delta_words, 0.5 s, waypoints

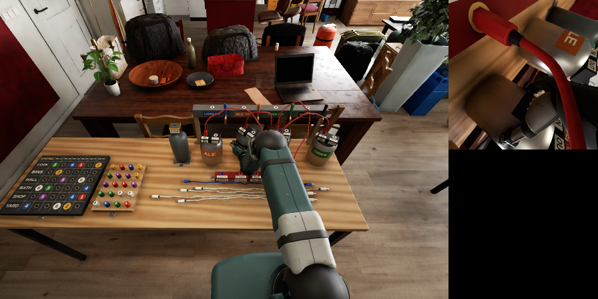R 119 848 752, 51 33 80, -86 12 50, 96, tips 21 -5 124, 22 110 121, 4 113 122. Base. Camera 950, 0 76 65, 100 0 0

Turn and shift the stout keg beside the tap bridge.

R right 2 down 6 near 7 tipaway 0 close 46t495525500i499472505m500472503 B500500500
